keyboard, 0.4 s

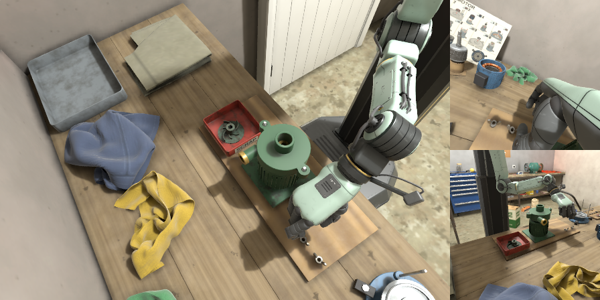R 136 658 147, -6 97 -22, -91 -15 -38, 23, tips 22 26 129, 22 85 130, 8 52 90, -14 48 80. Camera 756, -7 88 47, 100 8 0

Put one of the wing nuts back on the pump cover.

> d9 f35 s40 i11 q14 l1
